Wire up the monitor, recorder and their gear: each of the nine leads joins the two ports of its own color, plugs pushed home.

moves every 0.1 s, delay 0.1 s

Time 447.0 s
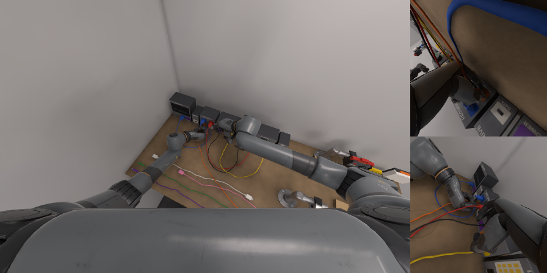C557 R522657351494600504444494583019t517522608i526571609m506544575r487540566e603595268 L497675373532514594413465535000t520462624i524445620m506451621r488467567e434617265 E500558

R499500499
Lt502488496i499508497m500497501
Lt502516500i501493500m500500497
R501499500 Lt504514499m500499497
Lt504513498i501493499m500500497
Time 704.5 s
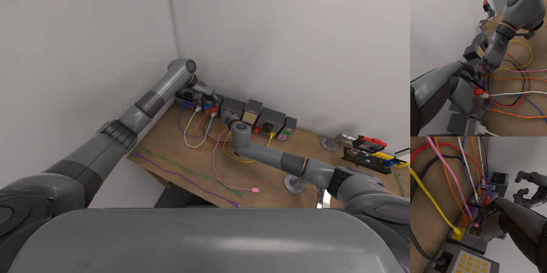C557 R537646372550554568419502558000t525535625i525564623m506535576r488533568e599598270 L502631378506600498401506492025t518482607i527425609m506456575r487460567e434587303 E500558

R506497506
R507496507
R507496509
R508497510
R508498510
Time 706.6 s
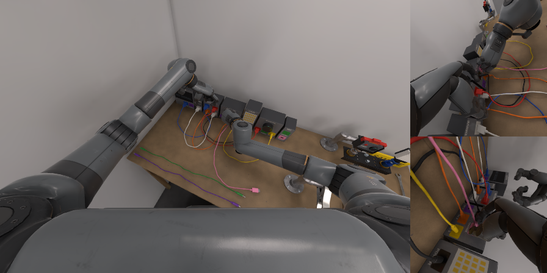C557 R538644373550554568419502558000t526535625i525565623m506535576r488533568e600596272 L502631378506600498401506492025t518482607i527425609m506456575r487460567e434587302 E500558

Rt499486498
Rt500501501i500500502
Rt501506502i499493502
Rt501508502i499490502
Rt501506501
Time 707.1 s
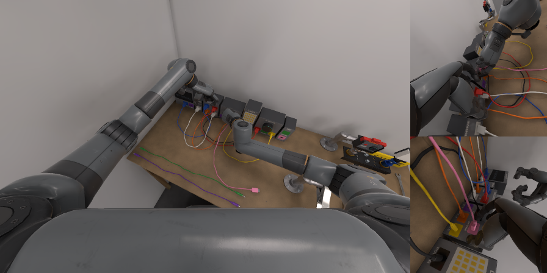C557 R538644374550553568419501559018t524519624i526572624m506535576r488533568e600596272 L502631378506600498401506492025t518482607i527425609m506456575r487460567e434587302 E500558

Ri500498500
Ri500500499
Ri500502498
Ri500503498
Lt508493501i500503502m500504499r500503499
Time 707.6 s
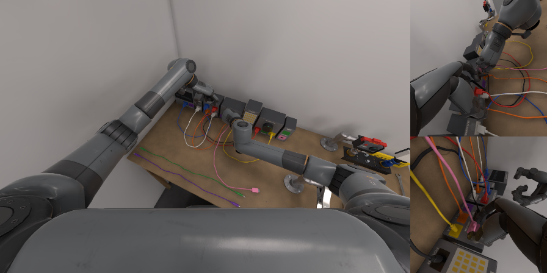C557 R538644374550553568419502559010t524524625i525566624m506535576r488533568e600596272 L502631378506600498401506492025t518482607i527425609m506456575r487460567e434587302 E500558

Rt500501500i500501501 Lt508487500
Ri500499502 Lt507486499i500503501m500504499r500503499
Lt503487498i500504501m500504499r500503499
Lt501491499r500503500
Li500504501m500503500
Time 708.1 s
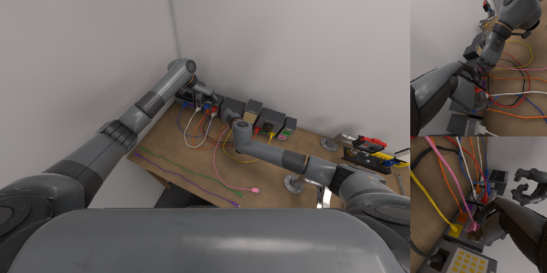C557 R538644374550553568419502559010t525525625i525568625m506535576r488533568e600596271 L502631378506600498401506492007t526468607i526429611m506461574r487463566e434587302 E500558

Lt500498501i500504501m500502502r500502501
Rt500500499 Lt500500503i500504501r500502502
Lt500501504i500504501m500501502
Lt500501505i500504501
Lt500501505i500504501
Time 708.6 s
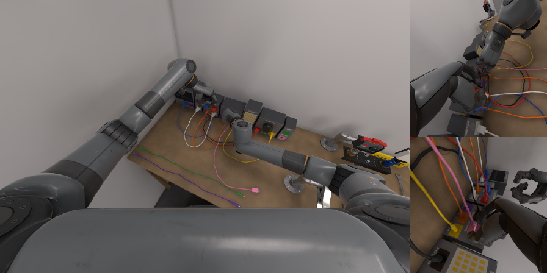C557 R538644374550553568419502559009t525525624i525567625m506535576r488533568e600596271 L502631378506600498401506492000t526464609i526435613m506465575r488467568e434587302 E500558

Lt500502504i500504501m500500501
Lt500502504i500504501
R500499499 Li500504501
R497497494 L499499499t500501503i500502501
R494493487 L499498498t500501502i500500501
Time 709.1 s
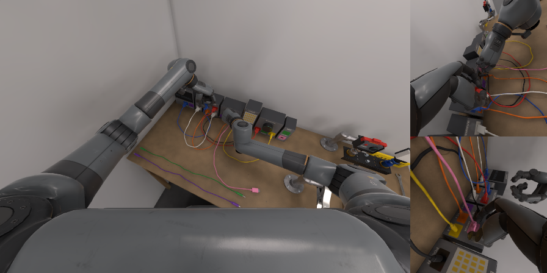C557 R538644374550553568419502559009t525525624i525567625m506535576r488533568e600596271 L502631378506600498401506492000t526466616i525441614m506465577r488467568e434587302 E500558

R490484478 L498497496t500502502i500499502
R486474471499501501500 L497496495t500502502
R485467467498503504500 L497494493i500499502
R486465466496506508500 L496493492t500502502i500498502
R489474471493511513500 L496491491t499502502i500498502
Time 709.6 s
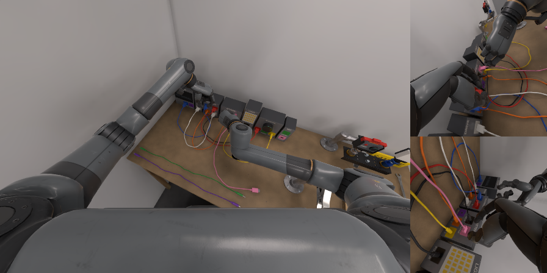C557 R532633361550556567420500560009t525525624i525567625m506535576r488533568e603596268 L501629376506600498401506492000t526468619i525440617m506465577r488467568e431588301 E500558

R492487476490515518500e493511494 L495490489t499503503i500498502
R494496480490516520500e491513492 L494489487t499504503i500498502
R496501483490516520500 L493488487t499505503i500497502
R497503484489516520500 L494488486500500501500t500504502
R497506484489516520500 L495488487i500497502
